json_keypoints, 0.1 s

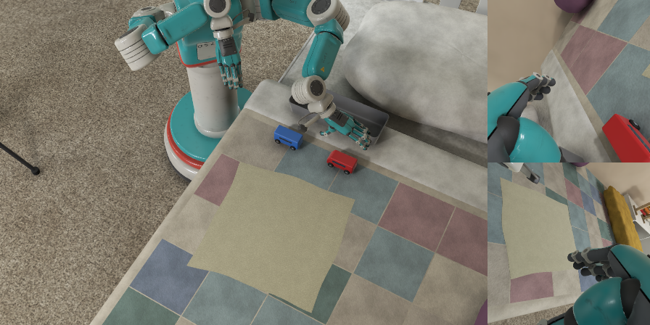R 359 7 248, 0 0 -100, 100 0 0, 63, tips 10 -8 81, 14 69 82, 3 70 83, -8 70 80, -19 69 68. L 525 222 106, 12 13 -98, -70 -70 -18, 63, tips 10 25 69, 14 -87 70, 3 -88 71, -8 -88 68, -21 -83 54. Camera 1257 -160 1308, -52 10 -85, 26 97 -5
{"right": {"points": [359.7, 7.2, 367.8, 317.8, 6.9, 247.9, 401.2, 6.9, 247.7], "thumb": [9.8, -7.6, 81.3], "index": [13.9, 69.4, 82.1], "middle": [2.6, 69.8, 82.7], "ring": [-8.3, 70.1, 80.3], "little": [-18.6, 68.6, 67.6]}, "left": {"points": [510.0, 206.5, 224.4, 495.6, 192.9, 98.9, 553.6, 250.9, 113.7], "thumb": [10.0, 24.6, 69.4], "index": [13.9, -86.9, 70.0], "middle": [2.5, -87.6, 70.6], "ring": [-8.4, -88.2, 68.2], "little": [-20.5, -83.3, 53.9]}}

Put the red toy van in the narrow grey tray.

{"right": {"points": [359.5, 7.1, 367.8, 317.7, 6.9, 247.9, 401.1, 6.9, 247.8]}, "left": {"points": [510.1, 205.4, 204.2, 495.8, 191.6, 78.7, 553.5, 250.0, 93.4], "thumb": [10.0, 22.1, 72.4], "index": [13.9, -83.4, 73.5], "middle": [2.6, -83.6, 74.1], "ring": [-8.4, -83.7, 71.7], "little": [-19.5, -80.8, 57.4]}}
